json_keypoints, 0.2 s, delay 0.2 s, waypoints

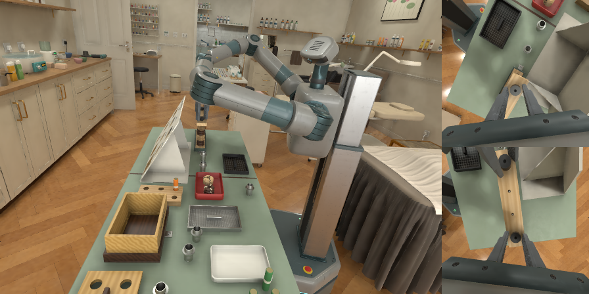R 619 -163 176, 0 0 -100, 100 -2 0, 37. L 574 10 176, 0 0 -100, 61 79 0, 38. Base. Camera 277 1200 580, 14 -90 -42, -98 -19 9
{"right": {"points": [619.5, -163.4, 296.3, 590.5, -162.7, 176.4, 647.9, -163.7, 176.2]}, "left": {"points": [573.6, 10.4, 295.6, 591.7, 33.0, 175.6, 556.2, -12.7, 175.6]}, "base": [0.0, 0.0, 0.000]}

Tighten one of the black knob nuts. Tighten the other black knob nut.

{"right": {"points": [620.3, -162.4, 295.2, 604.8, -187.0, 175.3, 635.1, -138.3, 175.2]}, "left": {"points": [573.3, 11.1, 296.2, 563.6, 37.1, 176.2, 583.7, -15.0, 176.3]}, "base": [0.8, 0.1, 0.000]}
